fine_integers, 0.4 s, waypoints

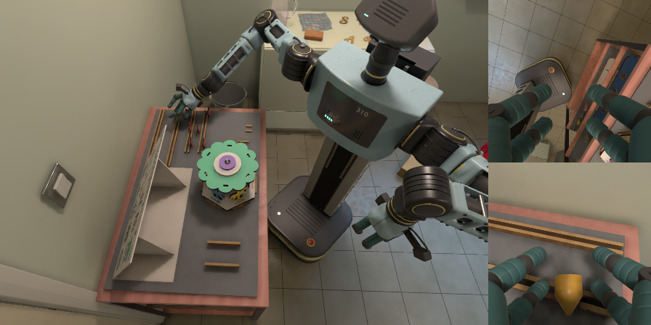R 374 -611 62, 70 -40 -59, -51 -86 -2, 42, tips 19 -29 131, 19 29 131, -19 29 131, -19 -29 131. L 360 249 307, 0 0 -100, 91 -41 0, 33, tips 19 25 131, 19 -25 131, -19 -25 131, -19 25 131. Base. Camera 717 186 936, -37 -39 -84, -72 69 0
37407,-61109,6159,25210,-7019,12919,4204,1869,-2915,13122,1857,2910,13124,-1857,2898,13125,-1857,-2904,13136,35976,24891,30687,-26372,-17052,-16,3301,1856,2471,13102,1857,-2451,13128,-1857,-2524,13112,-1857,2474,13084,0,0,0

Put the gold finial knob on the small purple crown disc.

37432,-61015,5389,25231,-7022,12911,4194,1869,-2877,13103,1857,2850,13117,-1857,2831,13121,-1857,-2843,13132,35944,24888,30686,-26374,-17050,-20,3322,1856,2438,13111,1857,-2478,13134,-1857,-2535,13110,-1857,2396,13038,0,-11,3
